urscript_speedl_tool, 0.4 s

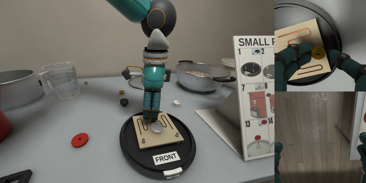R 499 -27 -41, 0 100 0, -16 0 99, 126, tips 0 -75 146, 12 74 147, -12 74 147. L 41 213 263, -1 100 -1, 13 1 99, 30, tips 0 24 145, 12 -23 146, -12 -23 146. Base. Head 36 29. Camera 272, 0 48 88, 100 0 0

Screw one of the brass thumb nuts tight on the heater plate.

speedl(in_tool([0.000, 0.000, 0.000, 0.00, 0.00, 0.00]), a=5) # right
rq_move(0) # right
set_thumb([0.000, 0.000, 0.000]) # right
set_index([0.000, 0.000, 0.000]) # right
set_middle([0.000, 0.000, 0.000]) # right
speedl(in_tool([0.004, -0.003, 0.010, 0.01, 0.00, -2.21]), a=5) # left
rq_move(209) # left
set_thumb([0.000, -0.008, 0.000]) # left
set_index([0.000, 0.010, 0.000]) # left
set_middle([0.000, 0.011, 0.000]) # left
set_base([0.000, 0.000, 0.000])
set_head([0.00, 0.00])
